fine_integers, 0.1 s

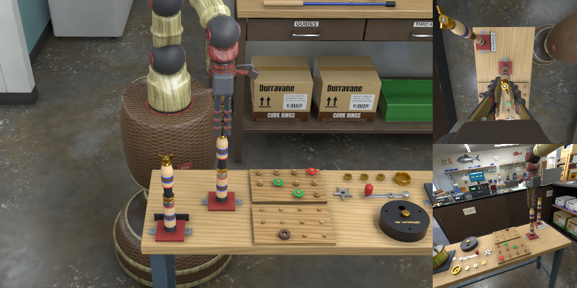R 601 -5 278, 1 0 -100, -95 31 -1, 17. Base. Camera 1798 -461 1153, -76 28 -59, 34 94 0
60080,-530,27825,-18460,25328,-179,1685,0,0,0

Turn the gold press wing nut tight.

59986,-406,27882,-11771,29012,-129,892,-4,16,3
